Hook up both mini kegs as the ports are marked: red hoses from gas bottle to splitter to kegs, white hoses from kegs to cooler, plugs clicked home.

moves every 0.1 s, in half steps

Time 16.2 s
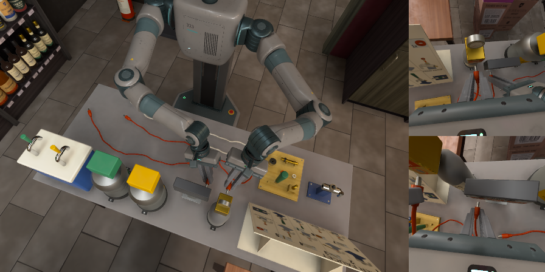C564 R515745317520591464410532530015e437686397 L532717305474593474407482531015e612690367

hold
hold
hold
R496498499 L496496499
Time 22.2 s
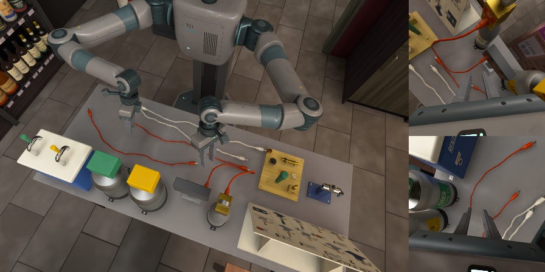C564 R425738373483596477510525596032e369678435 L512724330503595470428481433032e594674361

R372508580506544500500 L466540536503462505500e451512488
R372508580506544500500 L466542536503462505500e454508490
R372508580504542499500 L466542536503462503500e456498491
R372508580504542499500 L468544536505462503500e454498492
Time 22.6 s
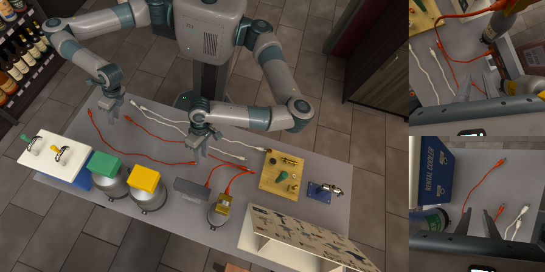C564 R405740385479596484533522592032e358679452 L507731336507596472445481419032e587675359

R374508580504542499500 L470544533504462501500
R374508580504542501500 L471546531504462501500
R376510579506542500500 L472550528504462499500
R378512578506544500500 L474554528506462498500e447518494
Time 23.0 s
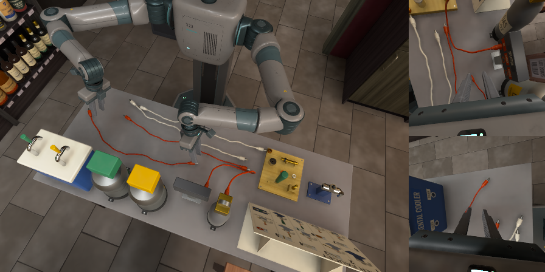C564 R387741396477597491551520583032e351681470 L502738340512596476461483410032e579677358

R389520571508546500500 L478556527505462495500e443508495
R403530563513548501500 L482556524504464493500e445508496
R422542550515548502500 L484556519506464490500e441514497
R440550539519546501500 L486560516506464490500
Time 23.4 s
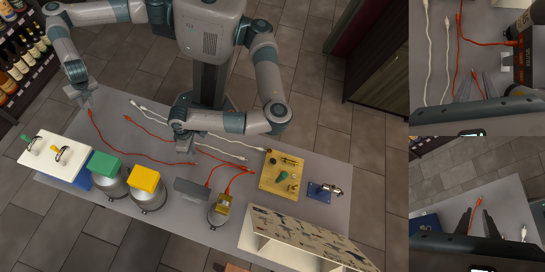C564 R368747407476597505574515566032e348683480 L498749344521596483482487402032e570678357

R458558528521546503500 L489560513507466488500e440522500
R472562520521544503500 L492558510507468486500e440510502
R485558514519540501500 L496550507507474488500e447506502
R494550510517532502500 L499540504506478490500
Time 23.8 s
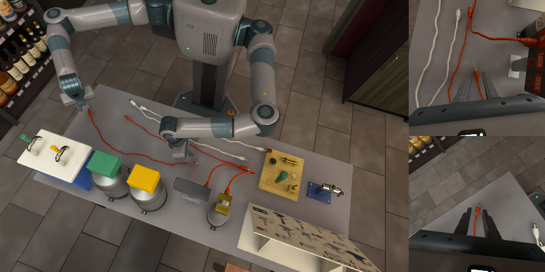C564 R363756410479596520586509550032e349687476 L497757345529595491497491400032e561681357

R497532505511522501500 L501526504504486493500
hold
hold
hold
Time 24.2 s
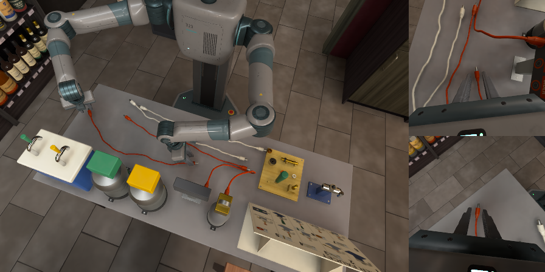C564 R363761410481594527591507542032e350688473 L496761345533594495503493400032e558682357

R502498501500500500500
hold
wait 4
R504498501 L504500501
R506498500 L506500498
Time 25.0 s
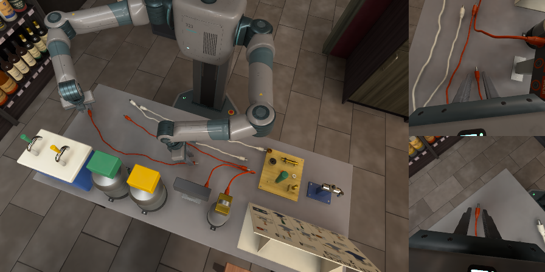C564 R363761410481594527591507542032e350688473 L496761345533594495503493400032e558682357

hold
hold
hold
hold
R504512499 L504512501
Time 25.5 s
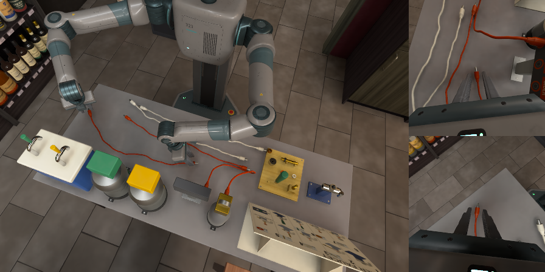C564 R363761410481594527591507542032e350688473 L497761345533594495503493400032e558682357

R504526499500502500500 L504528501498500501500
R504536499 L504538501
R504536499 L502538499
R502530499 L502532501
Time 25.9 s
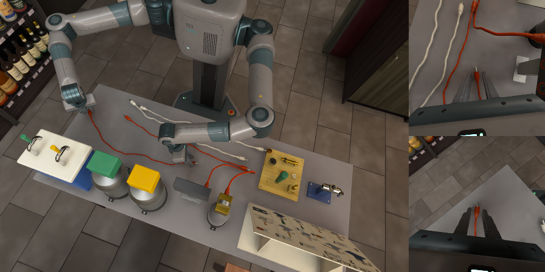C564 R364766410481594527591507541032e350691472 L497766345533594494503493400032e558685357

R502524501 L502526501
R502516501 L502516501
hold
hold
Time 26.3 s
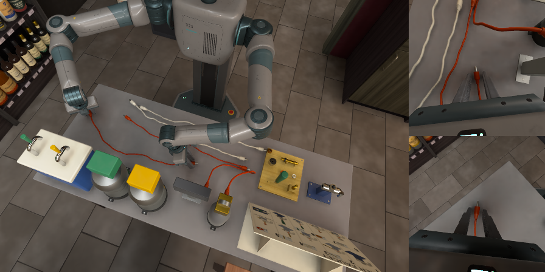C564 R364769410481594527591506541032e350692472 L497769345533594494503493400032e558687357

hold
R502498501501500502468 L502500501500500500468
hold
hold
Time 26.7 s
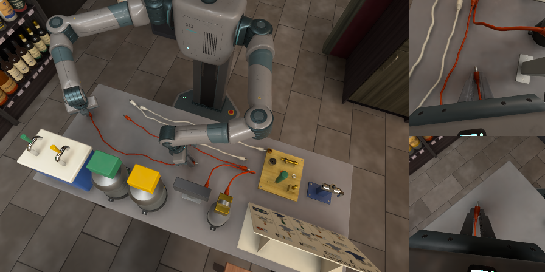C564 R364769410481594527591507541016e350692472 L497769345533594494503493400015e558687357

hold
hold
hold
R502468501500492500500 L502476501501504502500
R506438498498484499500 L502452501501510502500
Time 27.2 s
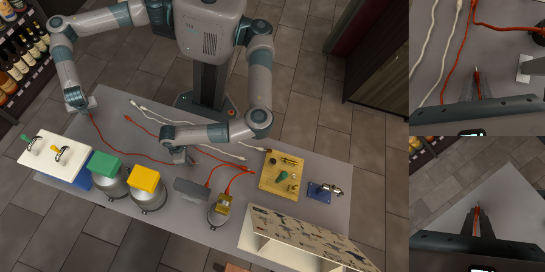C564 R364768410480594527590507543015e350692471 L497768345533594494502493400015e558687357

R514406490496470499500 L502420499499520502500
R526394483494462500500e499454496 L503402497497528503500
R540400471494454500500 L504400493497534505500
R548414462492452500500 L505410488498538507500
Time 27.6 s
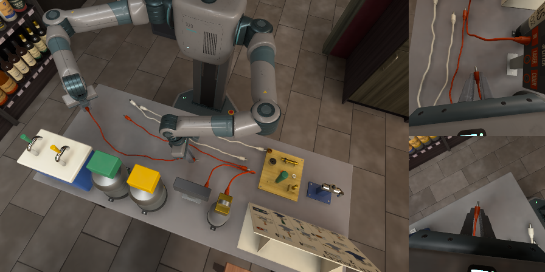C564 R368752406476595519579509560015e350685472 L497754344529595488487491401015e561678357

R554428456491450498500 L507424488496540509500
R558436453489450499500 L507434488496540509500
R562440452489450499500 L507438488496540509500
R564442452489450499500 L507442486496540507500
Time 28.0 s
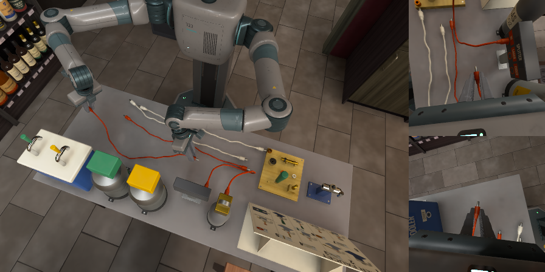C564 R377742399473596506559512579015e351681469 L498743342521596480465488407015e568671357

R567446451491450498500 L507444486496542507500
R569448450491450498500 L509448487496542507500
R573450447492450500500 L509450487496542507500
R577450446492450500500e520476453 L509452487496542507500
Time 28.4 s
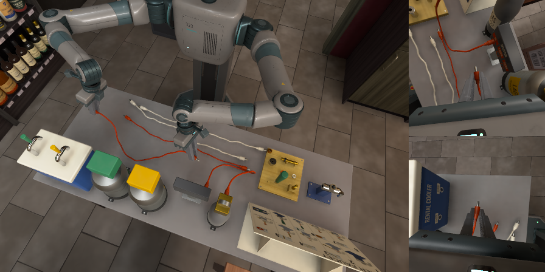C564 R387734391473596494535516592015e353678463 L499735339511596474445484418015e575667358

R580454445492450500500e524472450 L509456487497542505500
R584456442494450500500 L509458487497542505500
R586458442494450500500 L509460489497542503500
R589462439494448502500 L511464489496542501500
